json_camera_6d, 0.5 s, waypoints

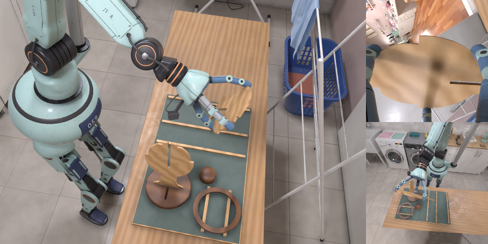R 117 -24 926, 81 57 16, 10 -39 91, 142, tips 0 -85 145, 72 41 145, -75 43 144. Base. Camera 1977, 5 -59 -81
{"arm": {"position": [0.117, -0.024, 0.926], "rotation": [-0.580, 0.724, 0.374, 0.099, -0.393, 0.914], "gripper": 0.142, "thumb": [0.000, -0.085, 0.145], "index": [0.072, 0.041, 0.145], "middle": [-0.075, 0.043, 0.144]}, "base": [0.000, 0.000, 0.000]}

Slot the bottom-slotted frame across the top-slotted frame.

{"arm": {"position": [0.051, -0.050, 0.834], "rotation": [-0.343, 0.937, 0.065, 0.056, -0.049, 0.997], "gripper": 0.139, "thumb": [0.000, -0.072, 0.149], "index": [0.050, 0.033, 0.151], "middle": [-0.052, 0.030, 0.151]}, "base": [0.000, 0.000, 0.000]}
